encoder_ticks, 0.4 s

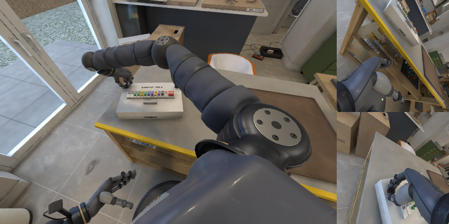R joints 92 18 -109 57 70 -97 124, 667 -246 82, 0 -1 -100, 9 -100 1, 16, tips 14 29 124, 24 58 125, 6 62 125, -10 43 56, -22 42 51. L joints -20 20 -13 127 76 -76 35, 236 10 23, -60 -78 -18, -76 49 42, 96, tips 15 12 123, 21 -106 124, 4 -106 125, -13 -107 122, -28 -104 102. Torso joints 581. Base. Head -43 53. Camera 105 -50 545, 44 -41 -80, -68 -73 0
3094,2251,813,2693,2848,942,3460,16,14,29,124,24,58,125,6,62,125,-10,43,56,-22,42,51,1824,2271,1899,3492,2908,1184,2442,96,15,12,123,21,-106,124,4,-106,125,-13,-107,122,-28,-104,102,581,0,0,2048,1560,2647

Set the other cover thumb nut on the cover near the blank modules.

3096,2264,815,2715,2847,949,3458,3,14,29,124,25,58,125,6,62,125,-10,43,56,-21,41,51,1824,2271,1899,3493,2908,1184,2442,96,15,12,123,21,-106,124,4,-106,125,-13,-107,122,-28,-104,102,581,0,0,2048,1561,2647
